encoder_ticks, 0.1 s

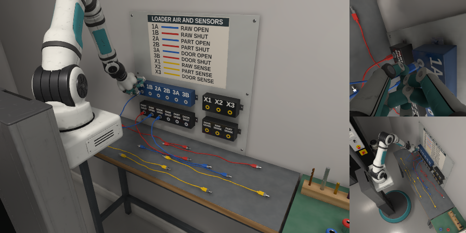R joints -31 36 114 68 -17 25, 624 258 1129, 62 5 -78, 32 -93 19, 14, tips 0 -9 146, -13 3 120, 15 22 108, -8 3 147, 20 7 92. Torso joints 933. Base. Camera -322 -642 1646, 73 51 -46, 55 -83 -4
1698,2463,3347,2824,1855,2337,14,0,-9,146,-13,3,120,15,22,108,-8,3,147,20,7,92,933,0,0,2048

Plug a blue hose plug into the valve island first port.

1700,2461,3347,2827,1855,2333,14,0,5,136,-14,4,118,16,22,108,-3,-11,138,20,7,93,933,0,0,2048
